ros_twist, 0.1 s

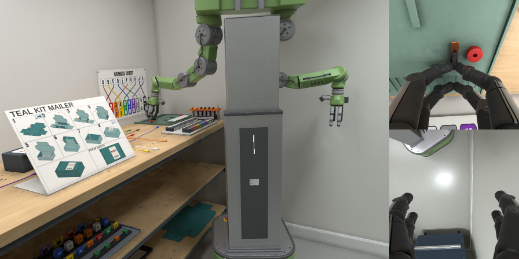R 40 -478 37, 0 0 -100, 89 -46 0, 126, tips 18 -74 147, 18 74 147, -18 74 147, -18 -74 147. L 432 633 40, 5 26 -96, -91 41 7, 1, tips 18 8 146, 18 -9 146, -18 -6 145, -18 5 146. Base. Camera -1508 200 370, 97 6 -22, 5 -100 -5

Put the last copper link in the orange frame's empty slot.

right_twist: {linear: {x: 0.000, y: 0.000, z: 0.000}, angular: {x: 0.00, y: 0.00, z: 0.00}}
right_gripper: {position: 0.126}
right_thumb: {thumb_x: 0.000, thumb_y: 0.000, thumb_z: 0.000}
right_index: {index_x: 0.000, index_y: 0.000, index_z: 0.000}
right_middle: {middle_x: 0.000, middle_y: 0.000, middle_z: 0.000}
right_ring: {ring_x: 0.000, ring_y: 0.000, ring_z: 0.000}
left_twist: {linear: {x: 0.003, y: 0.000, z: 0.037}, angular: {x: 0.00, y: 0.00, z: 0.00}}
left_gripper: {position: 0.000}
left_thumb: {thumb_x: 0.000, thumb_y: 0.000, thumb_z: 0.000}
left_index: {index_x: 0.000, index_y: 0.000, index_z: 0.000}
left_middle: {middle_x: 0.000, middle_y: 0.000, middle_z: 0.000}
left_ring: {ring_x: 0.000, ring_y: 0.000, ring_z: 0.000}
cmd_vel: {linear: {x: 0.000, y: 0.000}, angular: {z: 0.00}}
